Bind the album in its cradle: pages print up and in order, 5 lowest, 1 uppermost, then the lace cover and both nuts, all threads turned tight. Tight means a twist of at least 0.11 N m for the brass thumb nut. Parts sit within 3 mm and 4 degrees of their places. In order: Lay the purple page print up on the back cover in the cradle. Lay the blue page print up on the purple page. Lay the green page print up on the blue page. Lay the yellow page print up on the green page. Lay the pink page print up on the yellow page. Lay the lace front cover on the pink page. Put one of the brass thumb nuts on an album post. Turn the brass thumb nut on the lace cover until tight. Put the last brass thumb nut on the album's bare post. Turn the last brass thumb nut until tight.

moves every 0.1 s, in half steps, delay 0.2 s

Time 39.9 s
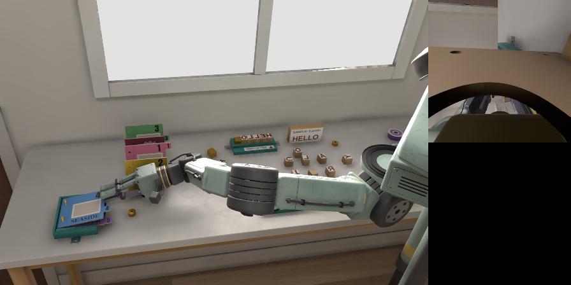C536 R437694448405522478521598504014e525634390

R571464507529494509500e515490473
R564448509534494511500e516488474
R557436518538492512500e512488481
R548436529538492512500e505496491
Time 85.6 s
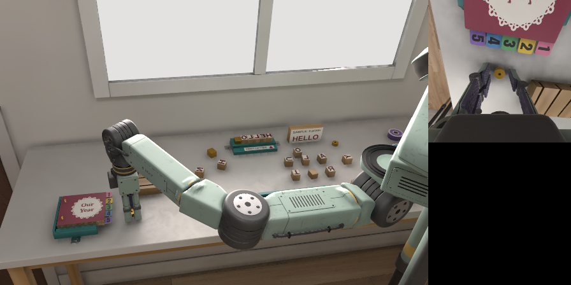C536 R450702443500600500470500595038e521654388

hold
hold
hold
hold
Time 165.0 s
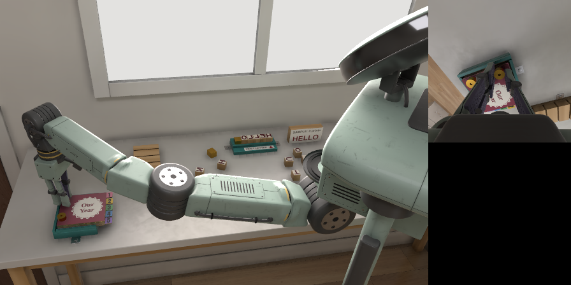C536 R405692445500600500520500598020e482648402

R500500500500406500500
R500500500500392500500
R500500500500388500500
R500500500500388500500
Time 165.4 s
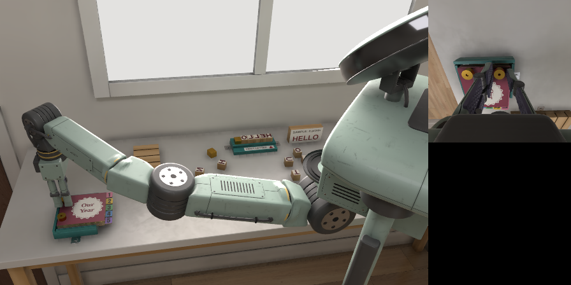C536 R405692445500600500468500595028e482648402

R500500500500388500500
R500500500500388500500
R500500500500390500500
R500500500500388500500e498504501
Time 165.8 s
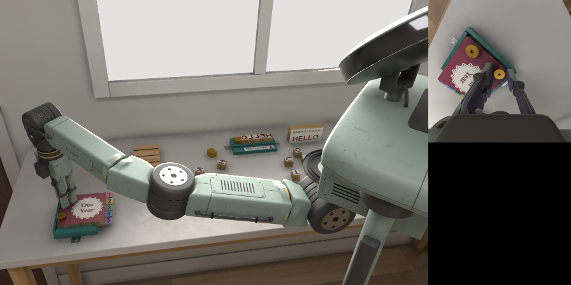C536 R405692445500600500411500545028e483647402

R500500500500388500500
R500500500500390500500
R500500500500388500500
R500500500500388500500
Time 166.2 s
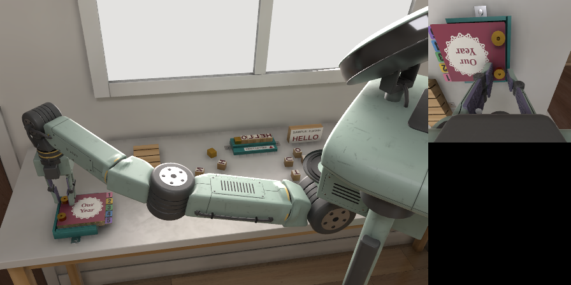C536 R405693445500600500405500469028e482648402

R500500500500390500500
R500500500500390500500
R500500500500390500500
R500500500501390498500
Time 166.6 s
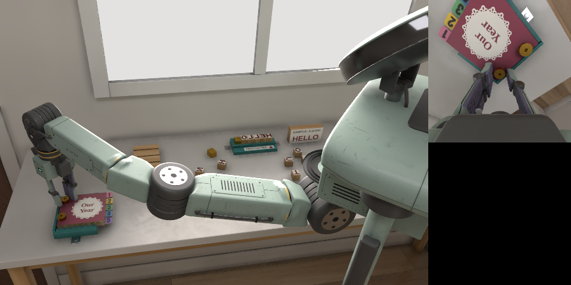C536 R405692445500600500455500411028e483647402

R500500500501390498500
R500500500500388500500
R500500500498390499500
R500500500498392499500
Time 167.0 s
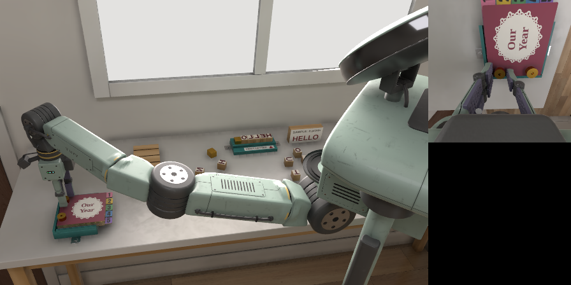C536 R405693445501600501532500405028e483647402

R500500500500388500500
R500500500500388500500
R501498498500388500500
R500500500500388500500
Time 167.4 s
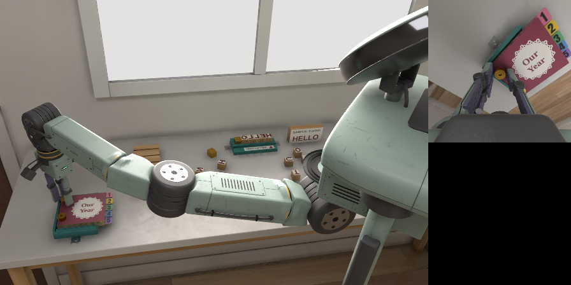C536 R404693445500600500589500454028e483646402

R500500500500398500500
R500500500500432500500
R500500500500472500500
hold
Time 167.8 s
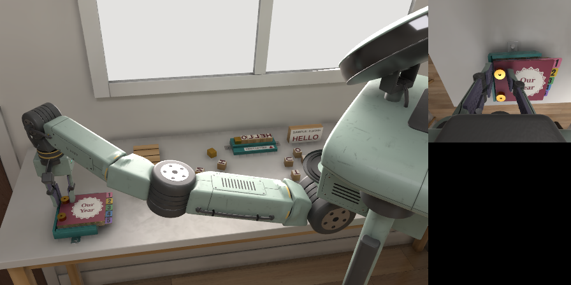C536 R404692444500600500597500526028e483645402

hold
R500500500500516500472
R500500500500536500500
R500500500500568500500
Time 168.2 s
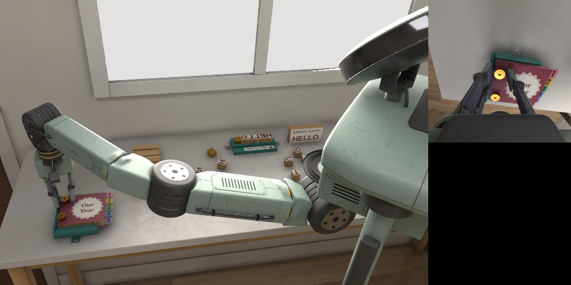C536 R405692444500600500595500531028e483645401

R500500500500594500500
R499500502500608500500
R499500502500610500500
R500500500500610500500
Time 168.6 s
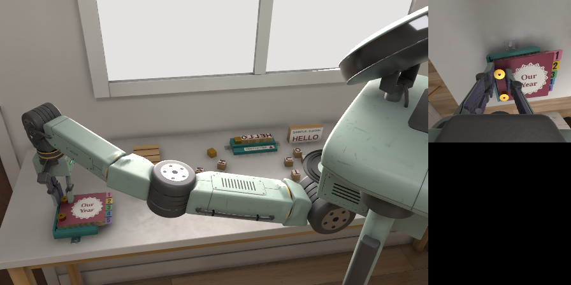C536 R405692444500600500598500479020e483646402

R500500500500612500500
R500500500500610500500
R500500500500610500500
R500500500500610500500
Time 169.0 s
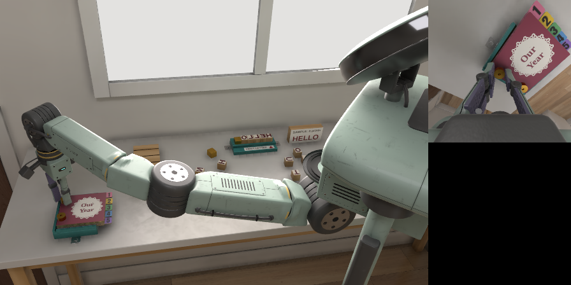C536 R404692445500600500554500416020e483646402

R500500500500612500500
R500500500502610501500
R500500500502612501500
R500500500500612500500
